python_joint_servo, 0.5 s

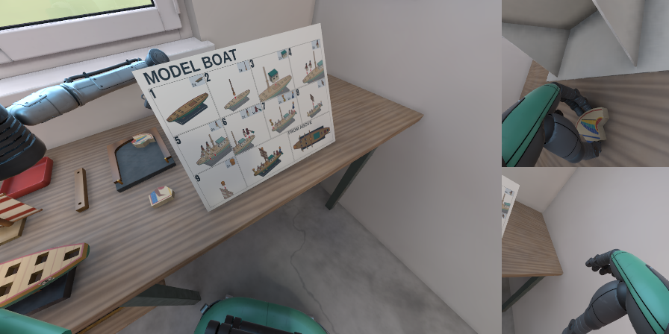R joints 85 100 -11 130 93 -85 33, 419 -341 348, 33 -11 -94, 94 1 33, 96, tips 15 -12 123, 21 106 124, 4 106 125, -13 107 122, -28 104 102. L joints 109 47 -96 63 129 -67 -92, 671 246 19, 25 -1 -97, 7 100 0, 47, tips 15 -14 125, 24 -75 126, 6 -77 126, -10 -41 66, -21 -39 59. Torso joints 106. Base. Camera 225 17 365, 61 16 -77, 18 -98 -6
right.servo_j([1.486, 1.752, -0.196, 2.263, 1.629, -1.491, 0.580])
right.gripper.move(0.096)
right.move_thumb(0.015, -0.012, 0.123)
right.move_index(0.021, 0.106, 0.124)
right.move_middle(0.004, 0.106, 0.125)
right.move_ring(-0.013, 0.107, 0.122)
right.move_little(-0.028, 0.104, 0.102)
left.servo_j([1.903, 0.815, -1.681, 1.095, 2.257, -1.176, -1.610])
left.gripper.move(0.047)
left.move_thumb(0.015, -0.014, 0.125)
left.move_index(0.024, -0.075, 0.126)
left.move_middle(0.006, -0.077, 0.126)
left.move_ring(-0.010, -0.041, 0.066)
left.move_little(-0.021, -0.039, 0.059)
torso.move(0.106)
base.move(0.000, 0.000, 0.000)

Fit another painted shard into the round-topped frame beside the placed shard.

left.gripper.move(0.031)
left.move_thumb(0.015, -0.027, 0.123)
left.move_index(0.024, -0.070, 0.124)
left.move_middle(0.006, -0.070, 0.124)
left.move_ring(-0.010, -0.040, 0.060)
left.move_little(-0.020, -0.040, 0.055)
